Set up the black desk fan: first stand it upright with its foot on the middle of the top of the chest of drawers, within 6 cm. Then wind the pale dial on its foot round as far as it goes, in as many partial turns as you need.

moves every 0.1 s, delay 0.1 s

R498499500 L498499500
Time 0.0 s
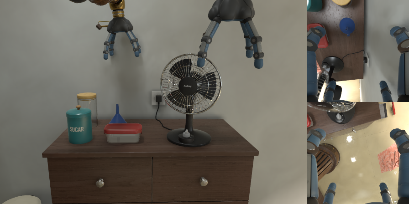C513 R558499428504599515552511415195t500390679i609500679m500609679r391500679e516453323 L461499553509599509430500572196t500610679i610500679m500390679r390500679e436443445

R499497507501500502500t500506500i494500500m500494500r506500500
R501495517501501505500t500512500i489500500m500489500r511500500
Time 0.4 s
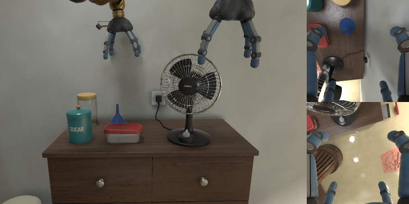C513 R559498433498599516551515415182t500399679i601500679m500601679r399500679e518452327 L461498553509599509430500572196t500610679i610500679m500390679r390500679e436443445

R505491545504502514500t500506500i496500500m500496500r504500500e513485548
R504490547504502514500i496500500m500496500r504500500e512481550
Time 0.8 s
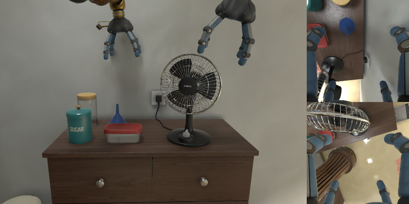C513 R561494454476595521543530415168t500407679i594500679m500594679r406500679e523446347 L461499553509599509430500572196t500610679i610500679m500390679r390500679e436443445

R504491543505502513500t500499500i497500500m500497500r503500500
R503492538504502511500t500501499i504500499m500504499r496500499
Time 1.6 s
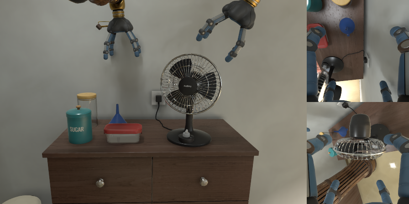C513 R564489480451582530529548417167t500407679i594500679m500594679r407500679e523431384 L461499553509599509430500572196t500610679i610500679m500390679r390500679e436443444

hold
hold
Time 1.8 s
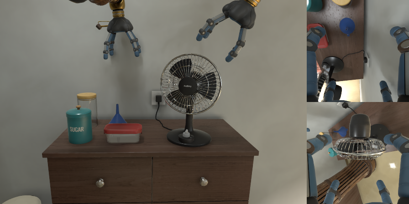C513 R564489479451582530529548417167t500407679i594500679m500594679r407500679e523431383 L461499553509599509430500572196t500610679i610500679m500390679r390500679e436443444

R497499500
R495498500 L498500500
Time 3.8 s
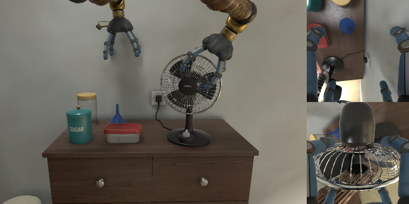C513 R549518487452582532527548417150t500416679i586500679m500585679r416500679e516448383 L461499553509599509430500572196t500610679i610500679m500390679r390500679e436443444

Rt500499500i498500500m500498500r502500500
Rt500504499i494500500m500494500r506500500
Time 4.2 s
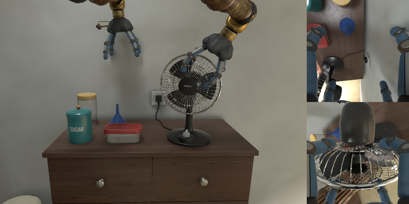C513 R549518486452582532527548417142t500419679i580500679m500580679r422500679e516449383 L461499553509599509430500572196t500610679i610500679m500390679r390500679e436443444

Rt500509500i488500500m500488500r512500500
Rt500494500i501500500m500488500r512500500
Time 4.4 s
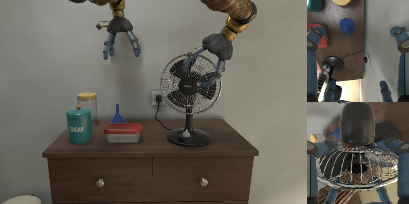C513 R549518487452582532527548417128t500425679i573500679m500572679r429500679e516449383 L461499553509599509430500572196t500610679i610500679m500390679r390500679e436443444

Rt500493500i502500500m500488500r501500500
Rt500507500i490501499m500492499r509500499
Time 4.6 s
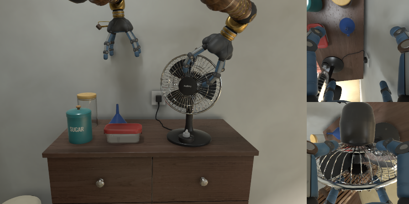C513 R549518487452582532527548416126t500422679i573499679m500568679r432500679e516448383 L461499553509599509430500572196t500610679i610500679m500390679r390500679e436443444

Rt500524498i473501496m501481496r522499496
Rt500535494i458501490m501468491r536499490
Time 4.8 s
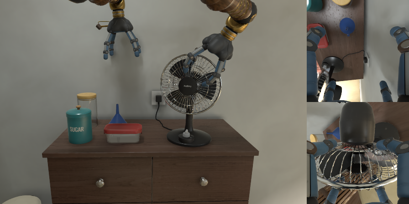C513 R549518486452582532527548417124t500423679i573499679m499566679r434501679e516449383 L461499553509599509430500572196t500610679i610500679m500390679r390500679e436443444

R497497500t500531494i458502489m502463489r538497489
R497491499t500527495i465505491m505462489r538494489
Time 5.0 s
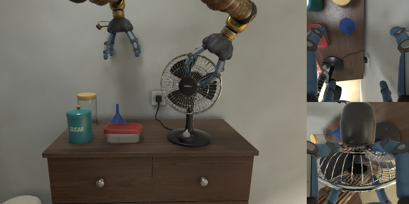C513 R549518487452582531527548416116t500430678i564495678m496566678r435504678e516448383 L461499553509599509430500572196t500610679i610500679m500390679r390500679e436443444

R498483498i469508492m507462489r538492489
R498477498t500523496i469509492m508462489r538489489
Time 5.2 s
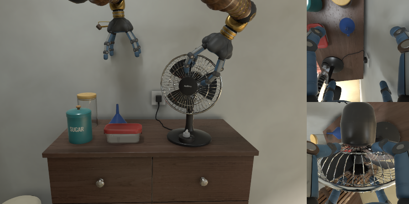C513 R548517487452582530527547416113t500433678i563495678m496565678r436507678e516448383 L461499553509599509430500572196t500610679i610500679m500390679r390500679e436443444

R499474499i467505491m504463490r536493489
R499476499
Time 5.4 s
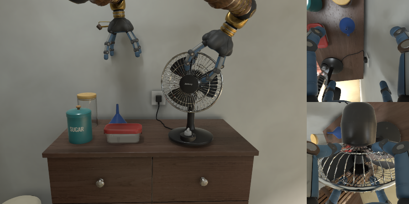C513 R549514486453583530527546415113t500433678i563495678m496565678r437507678e517448382 L462499553509599509430500572196t500610679i610500679m500390679r390500679e436443444

R498484498
hold
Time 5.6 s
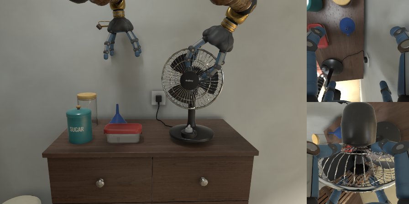C513 R549510486453583530527546415111t500434678i562494678m495565678r437509678e517447381 L461499553509599509430500572196t500610679i610500679m500390679r390500679e436443444

Ri468507491r535490489
hold
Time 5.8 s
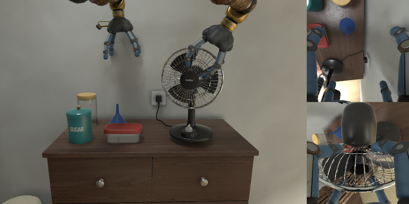C513 R549510486453583530527546415111t500434678i561494678m495565678r438509678e517447381 L461499553509599509430500572196t500610679i610500679m500390679r390500679e436443444

hold
R498492498504500501500
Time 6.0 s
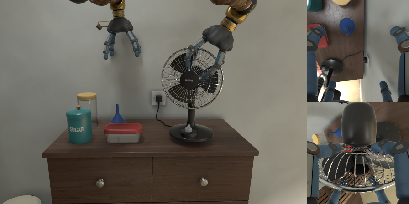C513 R549510487453583530527546415111t500434678i561494678m495565678r438509678e517447382 L461499553509599509430500572196t500610679i610500679m500390679r390500679e436443444

R498491498
R498492499504500501500
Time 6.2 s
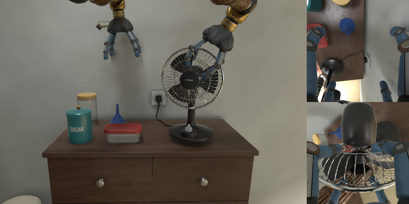C513 R549510486453583530527546416111t500435678i561494678m495565678r438509678e517447381 L461499553509599509430500572196t500610679i610500679m500390679r390500679e436443444

R498493499504500501500
hold
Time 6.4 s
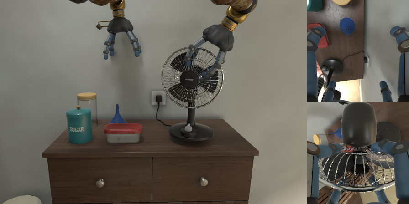C513 R549510487452582531527547416111t500435678i561494678m495565678r438509678e517447381 L461499553509599509430500572196t500610679i610500679m500390679r390500679e436443444

hold
hold
R490494504503498501500
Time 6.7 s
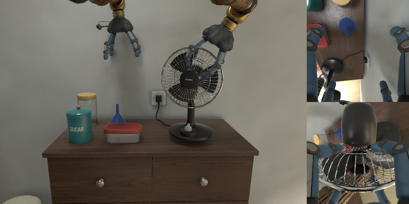C513 R549510487452582531527547416111t500435678i561494678m495565678r438509678e517447381 L461499553509599509430500572196t500610679i610500679m500390679r390500679e436443444

R480494512503496501500
R470494520503494501500e495494525
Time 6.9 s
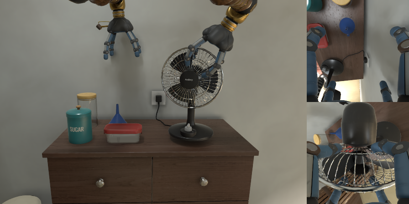C513 R548510487452582530528547416111t500434678i561494678m495566678r438509678e517447382 L461499553509599509430500572196t500610679i610500679m500390679r390500679e436443444

R464494524503493501500e493493528
R462494526503493501500e491495531
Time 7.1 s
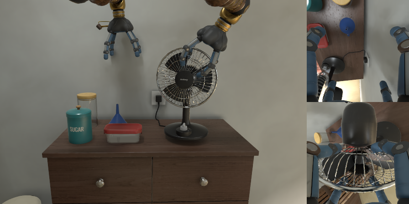C513 R542510492451583528532547417111t500435678i561494678m495565678r438509678e516447385 L461499553509599509430500572196t500610679i610500679m500390679r390500679e436443444

R461495525503493502500e490496532
R461494525503493502500e488494533
